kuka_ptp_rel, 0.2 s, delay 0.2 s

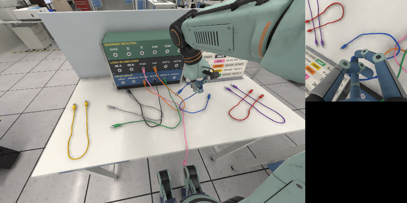R joints -8 -3 93 -28 88 -64, 404 -68 968, -12 -46 -88, 23 85 -48, 13, tips 0 29 108, 8 0 143, -7 -1 142. Torso joints 36. Base. Head -9 49. Camera 96 198 1276, 65 -10 -75, -15 -99 0

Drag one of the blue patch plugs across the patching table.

PTP_REL {A1 2.21, A2 0.92, A3 -0.40, A4 0.06, A5 -1.51, A6 -1.69}
GRIP(0.0)
